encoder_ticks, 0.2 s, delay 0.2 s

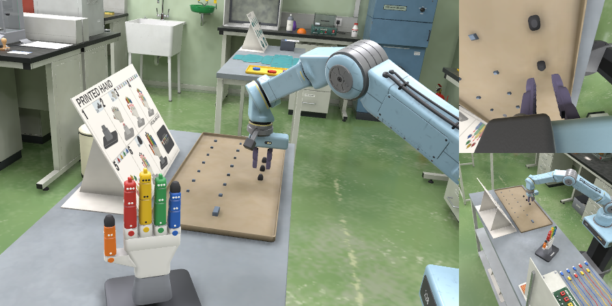R joints 31 59 -19 62 -2 73 16, 568 -424 954, -1 1 -100, -100 -7 1, 24. Torso joints 583. Base. Camera 458 721 1430, 15 -92 -37, -98 -19 7
2401,2723,1830,2756,2030,2878,2225,24,583,0,0,2048

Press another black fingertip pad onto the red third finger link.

2407,2733,1826,2741,2033,2884,2236,24,583,0,0,2048
